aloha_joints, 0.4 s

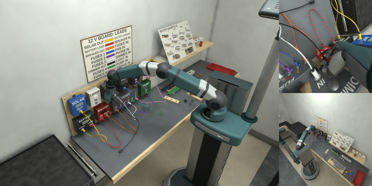R joints 68 61 51 50 -84, 291 -670 1060, -49 -39 -78, 83 6 -55, 3, tips 19 34 106, 19 58 107, 6 46 62. Torso joints 777. Base. Camera 1028 307 1951, -60 -56 -57, -68 73 0
[1.194, 1.068, 0.896, 0.880, -1.473, 0.03, 0.019, 0.034, 0.106, 0.019, 0.058, 0.107, 0.006, 0.046, 0.062, 0.777, 0.000, 0.000, 0.000]

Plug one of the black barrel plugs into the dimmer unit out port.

[1.196, 1.045, 0.955, 0.780, -1.487, 0.00, 0.019, 0.041, 0.104, 0.020, 0.052, 0.103, 0.007, 0.046, 0.062, 0.777, 0.000, 0.000, 0.000]
